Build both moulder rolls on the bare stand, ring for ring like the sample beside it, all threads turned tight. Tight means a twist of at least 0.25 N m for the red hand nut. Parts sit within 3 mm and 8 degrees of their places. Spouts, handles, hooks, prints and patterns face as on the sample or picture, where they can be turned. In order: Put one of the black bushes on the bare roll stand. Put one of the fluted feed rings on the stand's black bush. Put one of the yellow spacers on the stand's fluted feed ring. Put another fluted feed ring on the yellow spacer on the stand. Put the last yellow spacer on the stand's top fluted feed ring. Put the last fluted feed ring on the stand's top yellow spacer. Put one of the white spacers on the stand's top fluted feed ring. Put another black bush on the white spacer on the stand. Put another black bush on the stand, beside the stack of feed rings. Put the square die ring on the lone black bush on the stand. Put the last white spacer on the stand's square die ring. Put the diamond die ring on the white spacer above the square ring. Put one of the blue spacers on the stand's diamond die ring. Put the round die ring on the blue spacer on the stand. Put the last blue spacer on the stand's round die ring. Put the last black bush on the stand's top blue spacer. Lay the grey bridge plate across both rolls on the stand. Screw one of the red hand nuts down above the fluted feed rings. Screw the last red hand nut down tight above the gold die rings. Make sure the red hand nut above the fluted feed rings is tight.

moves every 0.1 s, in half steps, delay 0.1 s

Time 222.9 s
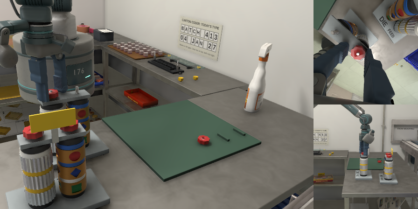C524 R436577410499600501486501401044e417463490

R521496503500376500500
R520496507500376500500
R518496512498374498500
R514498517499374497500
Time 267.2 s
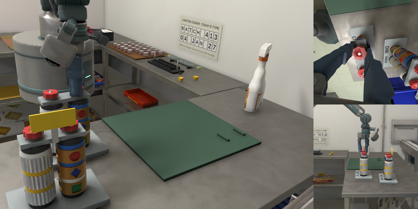C524 R450576420499600500494500400032e424459496

R486496511500626500500
R489496511502612499500
R494496512502590499500
R497496509500554500500
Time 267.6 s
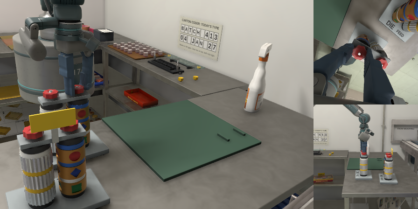C524 R448576422499600500423499436032e422458497

R499496504
hold
hold
R502496501501500498512
hold
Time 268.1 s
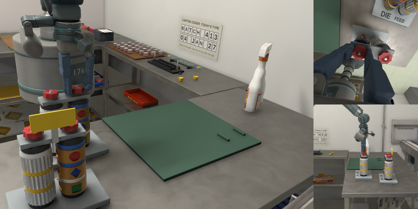C524 R447576422499600500414499449032e422457497

hold
hold
hold
hold
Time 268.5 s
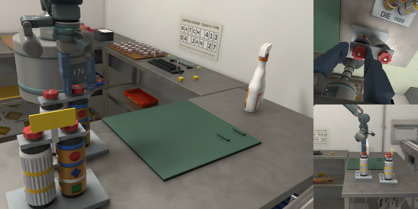C524 R447576422499600500414500449044e422457496

R499496502500490500500
R497496498500476500500
R500498493500446500500
R507498490498410499500
R515498489498384499500
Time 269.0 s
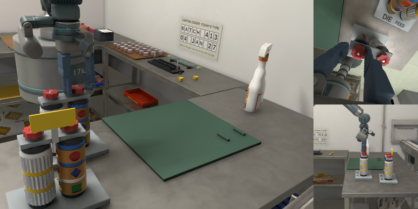C524 R447576420499600500429500429044e422459496

R519496495500376500500
R520498499500374500500
R522496505500374500500
R520496509500374500500
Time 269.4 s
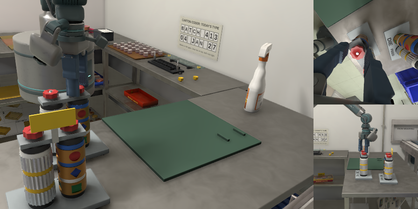C524 R451576419499600500507501400044e424460495

R520496512498376500500
R515498515499376497500
R513498519501374498500
R509496522500374500500
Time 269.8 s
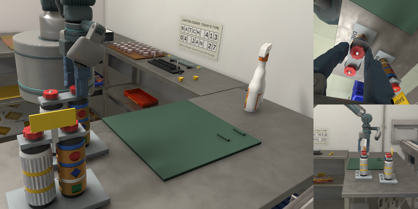C524 R455576421499600500581501441044e426459496

R505496525500376500500
R499496525500376500500
R494498525500374500500
R491496521500374500500
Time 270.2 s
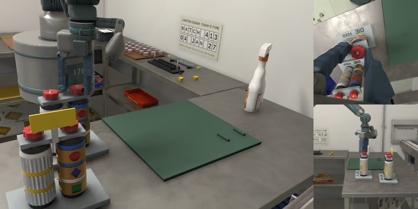C524 R456576425499600500597501524044e426457499

R486496520500376500500
R482498517500376500500
R480498514500374500500
R478496510500374500500
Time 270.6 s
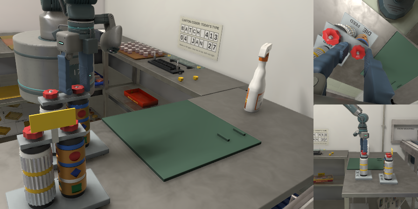C524 R453576428499600499544501590044e424454501

R478496504501374502500
R478498501502376502500
R480498496502374500500
R482498492500374500500
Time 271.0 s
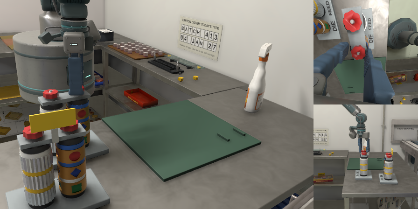C524 R449576429499600500460500592044e422454500

R485496487498374499500
R491498486499392501500
R499496488500424500500
R504498494500458500500
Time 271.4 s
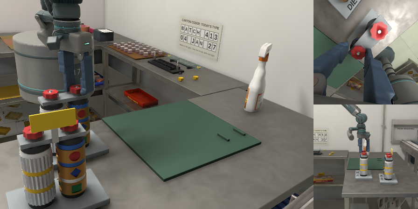C524 R446576426499600500406499535044e422455499

hold
R502496501498496501478
hold
hold
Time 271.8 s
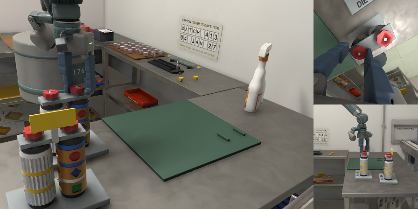C524 R447576425499600500403499523035e422456498

hold
R501496504500518500500
R504496507500550498500
R505496511498584499500
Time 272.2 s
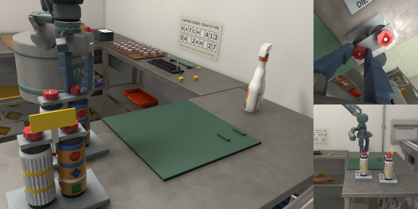C524 R447576425499600500405499530032e422455499

R510496513498610501500
R513496513499624498500
R517496509499630499500
R518496505497630500500
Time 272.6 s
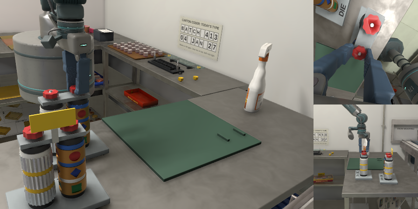C524 R449576428499600501462499592032e423455500

R518496503498630499500
R518496499498630500500
R516496495498630500500
R514496492498628501500
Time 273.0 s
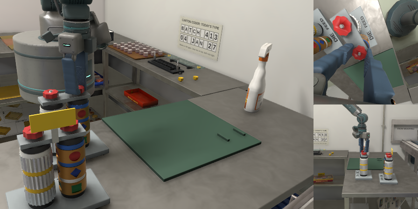C524 R452576428500600500539500592032e425455500

R512496489498628501500
R508496485499630501500
R504496483499630502500
R501496483499630502500
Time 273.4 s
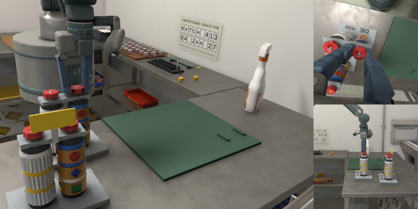C524 R455576425500600500596500527032e426457498

R497496483500628502500
R493496484500628500500
R490496486500628500500
R485496490501630502500
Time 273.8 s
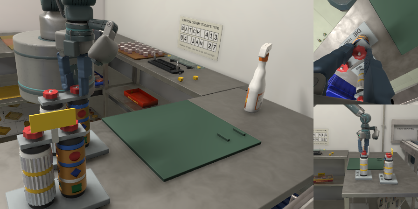C524 R454576422500600500582500442032e425459496

R483496493501630501500
R482496497500630500500
R482496501500628500500
R483496505502628500500
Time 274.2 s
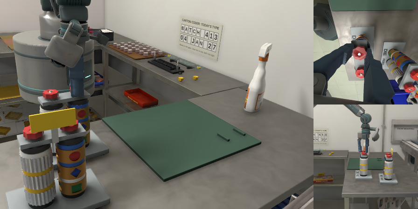C524 R451576420499600499506499400032e424459496

R482496509502630500500
R486496510500620500500
R491496512502604499500
R494496511502572499500
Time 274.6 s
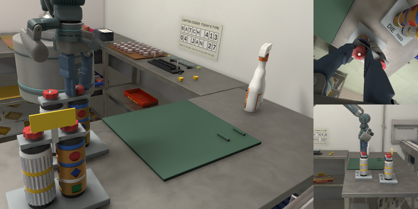C524 R448576421499600500429499430032e423458496

R498496506501536498500
hold
hold
R501496503501500498512
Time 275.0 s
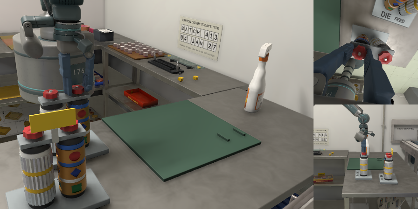C524 R447576422499600500414499449032e422457497

hold
hold
hold
R501496503500496500500
R498496499500484500500
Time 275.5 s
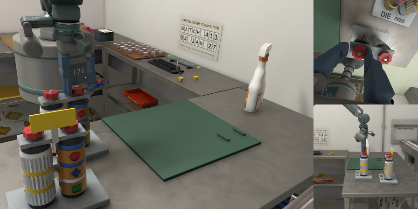C524 R447576422499600500414500449044e422457497

R497498493500464500500
R502498489500428500500
R510498490500396500500
R518496493499380499500
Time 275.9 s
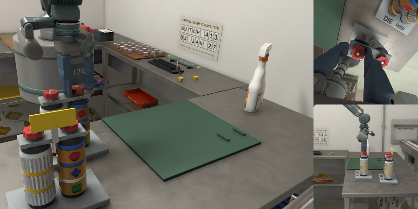C524 R448576420499600500437500423044e423459495

R519498497499376498500
R522496500500374500500
R521498505500374500500
R521496511500374500500
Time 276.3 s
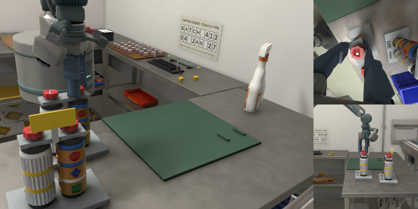C524 R452576419499600500528501404044e425460495

R516496515501374498500
R514496519498374499500
R511498521499376499500
R508498524500376500500
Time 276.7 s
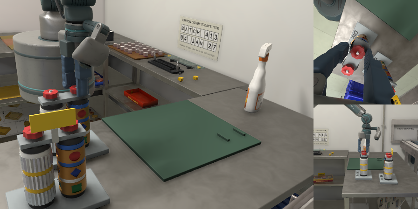C524 R455576422499600500592501460044e426459497

R501496523500376500500
R496496523500374500500
R493496524500374500500
R488498522502374500500
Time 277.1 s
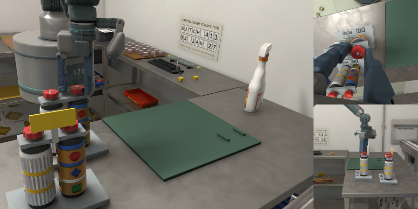C524 R456576426499600499594501535044e426456499

R484498519502376501500
R480498515500376500500
R480496511500376500500
R479496506500374500500
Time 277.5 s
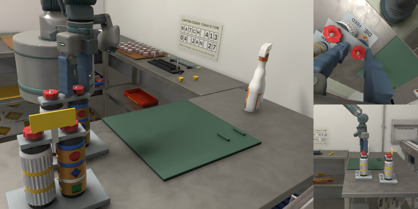C524 R453576429499600500534501594044e424454500

R478496501500374500500
R478498499500374500500
R479498494500374500500
R483498490500374500500
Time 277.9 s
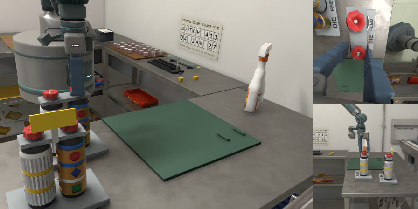C524 R448576428500600500441500581044e422454500

R488496486499380502500
R497496487498408501500
R502496492498442501500
R503498497500472500500
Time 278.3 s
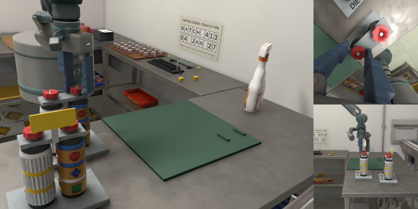C524 R447576425500600500405500531044e422455498

R502498501500490500478
hold
hold
hold
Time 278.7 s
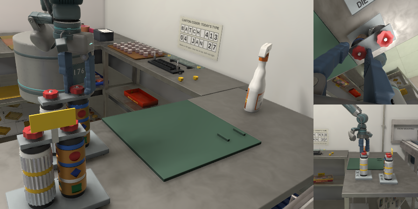C524 R447576425499600500403499523033e422456498

R500498502500506500500
R501500506500532500500
R504502509498564500500
R508502512500594500500
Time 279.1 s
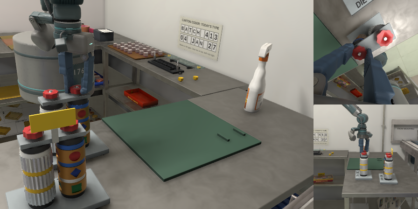C524 R447576426499600500407499536032e422455498

R510502513500614500500
R514502512500624500500
R516502509500626500500
R518502506500624500500
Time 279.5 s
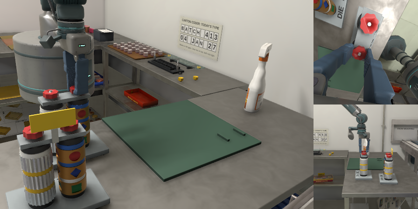C524 R449576428500600500458499591032e423455499

R516502501500624500500
R516502498500624500500
R516502494500626500500
R513502489500626500500
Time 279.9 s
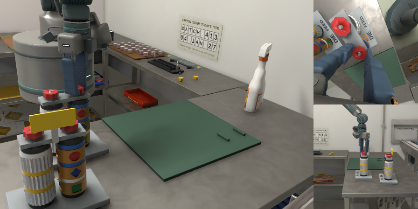C524 R452576428500600500540500591032e425456499

R512502488500624500500
R508502485500624500500
R504502483500624500500
R501502483500624500500
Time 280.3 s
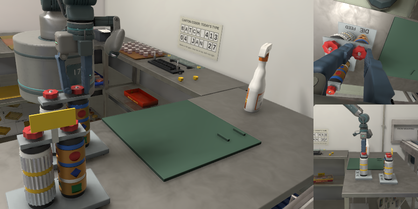C524 R455576425500600500598500519032e426458498

R497502483500624500500
R494502484500626500500
R490502486500624500500
R488502488500610500500
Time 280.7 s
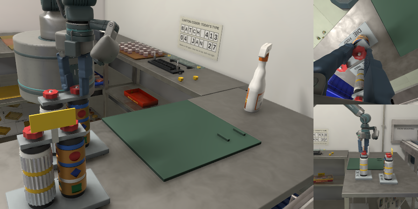C524 R454576422499600500579500439032e426459496

R490502493500590500500
R491502495500562500500
R494502498500538500500
R496502500500522500500
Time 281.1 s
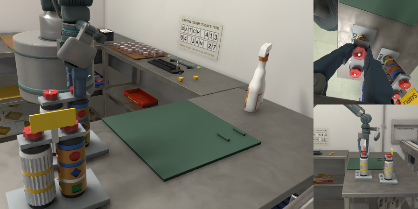C524 R453577421499600500547500412032e425460495

R496502500500514500500
R497502501500510500500
hold
hold
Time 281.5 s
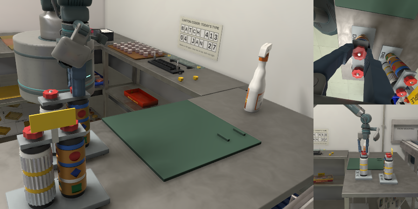C524 R453577420499600500541500409032e425460495

R496502500500526500500
R494502499500548500500
R492502499500560500500
R492502500500560500500
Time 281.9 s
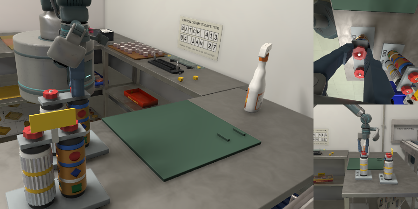C524 R452577420499600500519500402032e424460495

R492502500500548500500
R494502499500534500500
R496502500500522500500
R498502500500516500500
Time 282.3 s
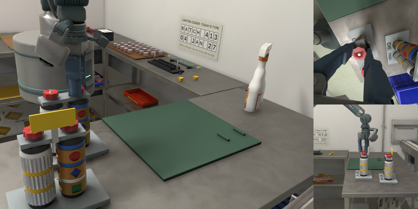C524 R451577420500600500497500400032e424460495

hold
hold
R496502502500528500500
R492502502500548500500
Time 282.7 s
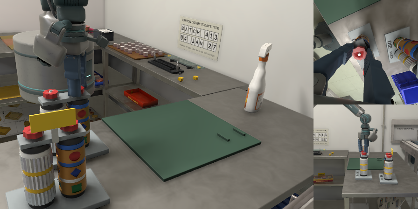C524 R451577420500600500493500400032e424460495

R492502503500562500500
R493502504500560500500
R493502504500548500500
R494502502500534500500
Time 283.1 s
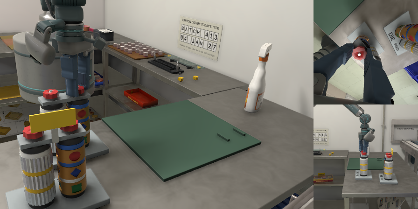C524 R449577420500600500458500409032e423459495

R496502502500522500500
R498502501501516502500
R498502501
R498502501500510500500
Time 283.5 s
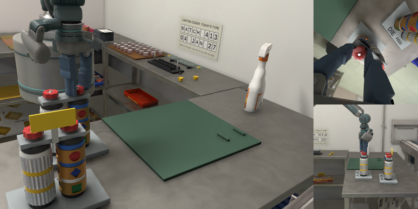C524 R449577421499600500449500414032e423459495

R498502501500508500500
hold
hold
R498502501500504500512
hold
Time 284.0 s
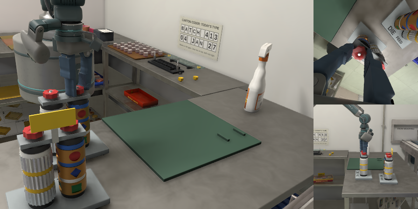C524 R449577421499600500448500415032e423459495

hold
hold
R499498503
hold
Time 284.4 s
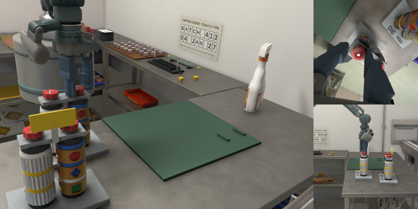C524 R449577420499600500447500415045e423459495

R498496501500494500500
R501494497500478500500
R504494495500450500500
R511494496500416500500
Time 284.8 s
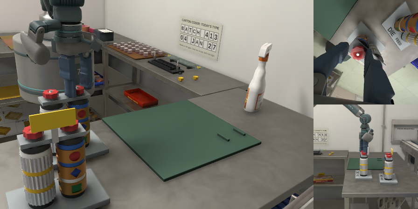C524 R449577419499600500461500408045e423460495

R517496499500392500500
R519496504500382500500
R520498507498382498500
R518496511498382498500
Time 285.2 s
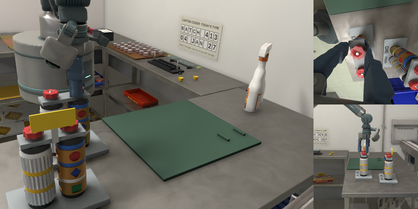C524 R453577419499600500537501407045e425460495

R516496515500382500500
R512496518500382500500
R510498521500382500500
R505498523500382500500
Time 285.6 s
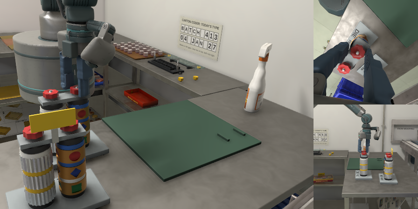C524 R456577423499600500596501474045e426459496

R502496523500382500500
R498496523500382500500
R493496522500382500500
R488498522500382500500
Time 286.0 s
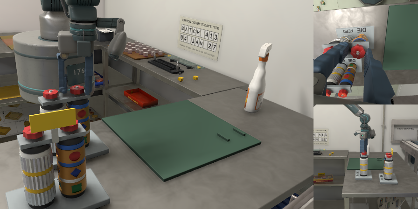C524 R456576426499600499590501544045e426457499

R486498515500398500500
R487498507503428500500
R490496501501460499500
R494498499500482500500
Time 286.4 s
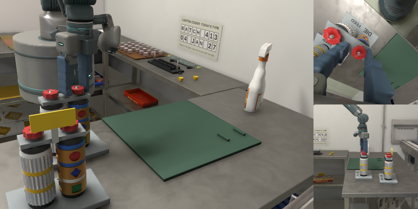C524 R453576428500600500553500585045e425456499

R496498501498496501478
hold
R497498502500502500500
hold
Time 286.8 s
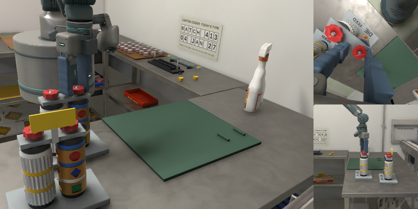C524 R453576427500600500552500585033e425456500

hold
hold
R498498501500514500500
R500502500500534500500
R502502496500554500500
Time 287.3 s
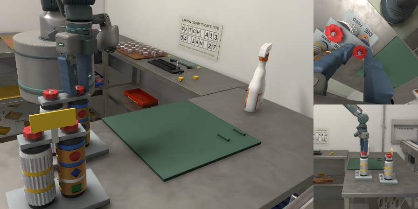C524 R453576427500600500555500583032e425456499

R502502496500564500500
R502502496500556500500
R500502497500542500500
R498502499500528500500
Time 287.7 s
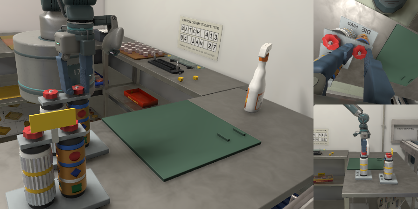C524 R454576426500600500580500560032e425457499

R497502500499520502500
R497502501499514502500
hold
hold
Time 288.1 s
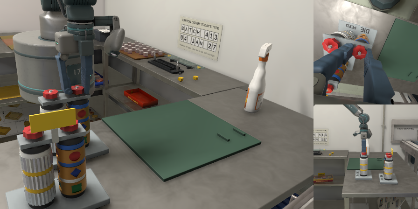C524 R455576426500600500585500553032e425457499

R499502497501530503500
R501502494501552503500
R500502491499564502500
R500502491499562502500
